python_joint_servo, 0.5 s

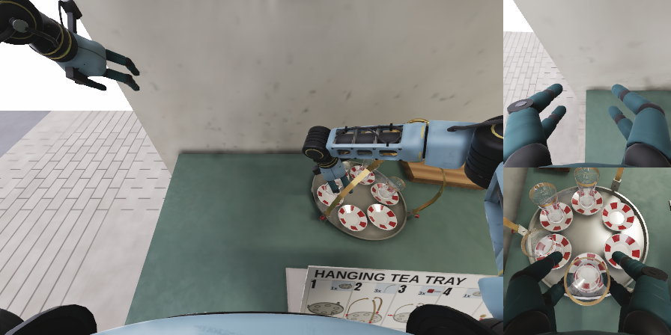R joints 95 37 -122 95 73 -91 -120, 479 -298 110, 1 -57 -82, -100 -2 0, 68, tips 19 -42 131, 19 42 131, -19 27 133, -19 -27 133. L joints 127 67 -109 104 -96 69 -52, 580 329 408, 65 0 -76, 0 -100 0, 68, tips 18 42 131, 19 -42 131, -19 -40 131, -19 41 132. Torso joints 684. Base. Head 0 52. Camera 129 0 637, 61 0 -79, 0 -100 0
right.servo_j([1.660, 0.640, -2.125, 1.662, 1.275, -1.587, -2.088])
right.gripper.move(0.068)
right.move_thumb(0.019, -0.042, 0.131)
right.move_index(0.019, 0.042, 0.131)
right.move_middle(-0.019, 0.027, 0.133)
right.move_ring(-0.019, -0.027, 0.133)
left.servo_j([2.224, 1.176, -1.898, 1.807, -1.684, 1.213, -0.911])
left.gripper.move(0.068)
left.move_thumb(0.018, 0.042, 0.131)
left.move_index(0.019, -0.042, 0.131)
left.move_middle(-0.019, -0.040, 0.131)
left.move_ring(-0.019, 0.041, 0.132)
torso.move(0.684)
base.move(0.000, 0.000, 0.000)
head.move(-0.001, 0.909)

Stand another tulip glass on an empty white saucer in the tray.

right.servo_j([1.655, 0.662, -2.134, 1.669, 1.259, -1.574, -2.094])
right.move_middle(-0.019, 0.016, 0.131)
right.move_ring(-0.019, -0.016, 0.131)
left.move_middle(-0.019, -0.041, 0.131)
left.move_ring(-0.019, 0.040, 0.132)
